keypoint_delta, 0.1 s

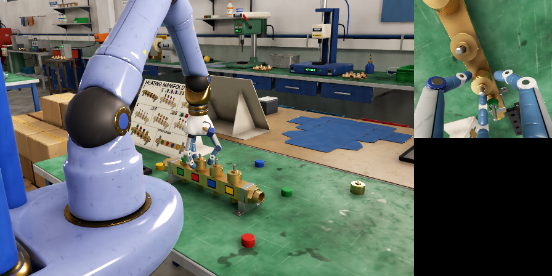R -34 408 1066, -1 100 -1, -99 -1 11, 46, tips 0 -31 146, 27 16 147, -26 15 147. Base. Camera 506, -1 30 95, 100 3 0

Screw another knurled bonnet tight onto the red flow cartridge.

R499500500494500522506500478t500501500i500500500m501499500
